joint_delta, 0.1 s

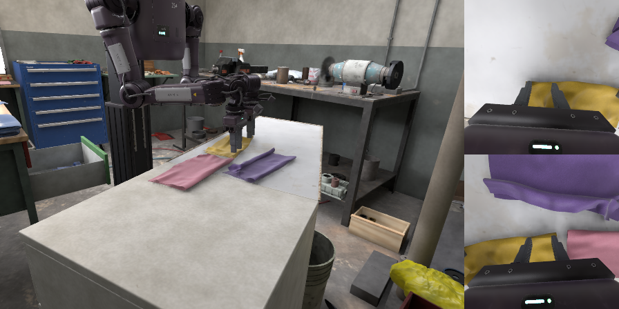R joints 10 -5 -15 88 -35 -96 44, 483 -63 831, 8 0 -100, 10 -100 1, 39. L joints -1 -1 -10 101 -19 -97 39, 451 134 832, 8 0 -100, 19 -98 2, 40. Torso joints 791. Base. Camera 923 -944 1160, -43 84 -34, 88 47 4

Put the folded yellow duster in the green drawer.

R510497503473503503496500 L508495506478503500497500 B500500500
